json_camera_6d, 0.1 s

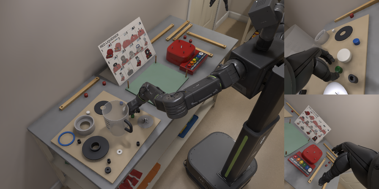R 454 -518 1491, 2 67 74, -85 -38 37, 81, tips 13 -10 103, 18 89 104, 3 90 105, -11 90 102, -24 88 86. L -57 104 1465, 1 67 74, 96 -21 17, 34, tips 12 -16 104, 20 -63 106, 6 -63 106, -8 -34 55, -18 -33 50. Base. Camera 2051, -1 -67 -74
{"right": {"position": [0.454, -0.518, 1.491], "rotation": [-0.530, 0.634, -0.562, -0.848, -0.385, 0.366], "gripper": 0.081, "thumb": [0.013, -0.010, 0.103], "index": [0.018, 0.089, 0.104], "middle": [0.003, 0.090, 0.105], "ring": [-0.011, 0.090, 0.102], "little": [-0.024, 0.088, 0.086]}, "left": {"position": [-0.057, 0.104, 1.465], "rotation": [-0.272, -0.714, 0.646, 0.962, -0.209, 0.173], "gripper": 0.034, "thumb": [0.012, -0.016, 0.104], "index": [0.020, -0.063, 0.106], "middle": [0.006, -0.063, 0.106], "ring": [-0.008, -0.034, 0.055], "little": [-0.018, -0.033, 0.050]}, "base": [0.000, 0.000, 0.000]}

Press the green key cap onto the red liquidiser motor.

{"right": {"position": [0.454, -0.518, 1.491], "rotation": [-0.530, 0.633, -0.564, -0.848, -0.385, 0.365], "gripper": 0.081, "thumb": [0.013, -0.010, 0.103], "index": [0.018, 0.089, 0.104], "middle": [0.003, 0.090, 0.105], "ring": [-0.011, 0.090, 0.102], "little": [-0.024, 0.088, 0.086]}, "left": {"position": [-0.056, 0.109, 1.472], "rotation": [-0.272, -0.714, 0.646, 0.962, -0.209, 0.173], "gripper": 0.034, "thumb": [0.013, -0.016, 0.105], "index": [0.020, -0.063, 0.106], "middle": [0.006, -0.063, 0.106], "ring": [-0.008, -0.034, 0.055], "little": [-0.018, -0.033, 0.050]}, "base": [0.000, 0.000, 0.000]}
